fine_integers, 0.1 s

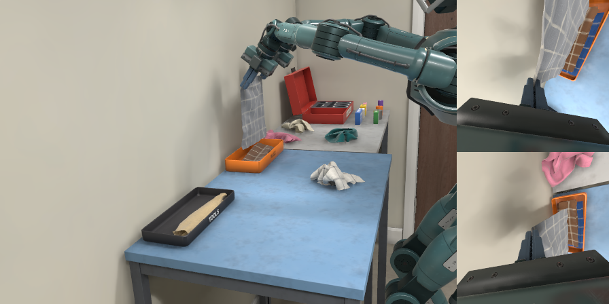R 683 -205 306, 59 0 -81, -81 -1 -59, 2. L 676 15 303, 60 0 -80, -80 0 -60, 2. Base. Camera 124 1398 499, 40 -87 -28, -92 -40 -7
68322,-20495,30641,-18705,18521,-6153,183,67616,1503,30323,-18481,18575,-6208,188,0,0,0

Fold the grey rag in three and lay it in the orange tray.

69293,-20985,29415,-18480,18294,-6458,0,68614,1109,29097,-18257,18345,-6509,0,1,20,1
